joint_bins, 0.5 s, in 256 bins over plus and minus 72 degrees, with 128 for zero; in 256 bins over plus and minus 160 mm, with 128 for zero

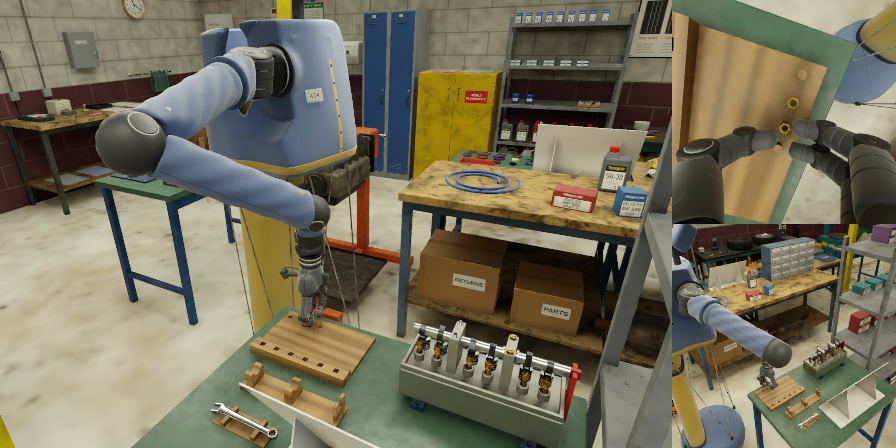R joints 78 66 -123 130 -57 -31 31, 409 -374 18, 0 -1 -100, -43 90 -1, 14, tips 0 -19 159, 15 18 160, -15 17 160. Torso joints 888. Camera 1124 -1098 763, -59 70 -41, 77 64 -2

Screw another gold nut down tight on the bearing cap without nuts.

127 128 128 127 129 127 127 22 128 130 128 128 126 128 128 126 128 128
